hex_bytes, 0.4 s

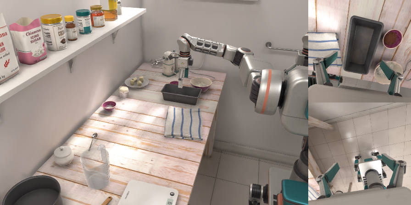R 823 724 1390, 0 100 0, 94 0 -34, 144. L 177 789 1541, 0 100 -1, 33 1 94, 144. Camera 1720, -1 52 85, 100 1 0

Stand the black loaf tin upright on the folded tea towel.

800800800800800800001824808805800800800000
